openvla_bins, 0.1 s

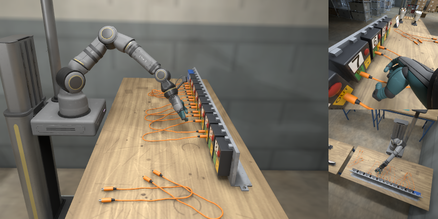R 105 34 1177, 56 67 49, -3 61 -79, 22, tips 14 15 91, 13 63 92, 6 37 62. Base. Camera 1422, 3 -92 -40

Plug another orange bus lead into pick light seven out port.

126 126 127 128 128 128 70 128 128 128 128 128 128 128 128 128 128 128 128
